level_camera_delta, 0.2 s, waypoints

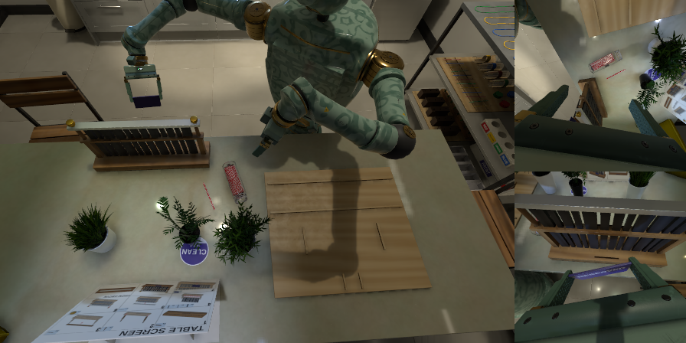R -427 781 758, 9 74 -66, -95 -15 -29, 99. L 36 637 464, -34 93 13, -38 -1 -92, 110. Base. Camera 1013, 2 88 48, 100 -2 0

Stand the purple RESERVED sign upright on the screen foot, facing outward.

R490558485500525487490 L500500500 B500500500
